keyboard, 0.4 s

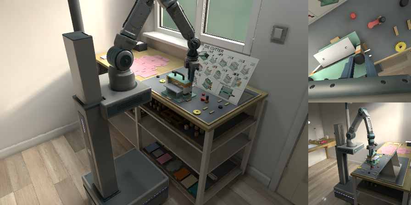R 216 582 1231, 0 100 0, 27 0 -96, 24. Base. Camera 738, -1 52 85, 100 2 0

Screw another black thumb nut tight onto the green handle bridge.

> s1 e49 x24 B 0 0 0.1
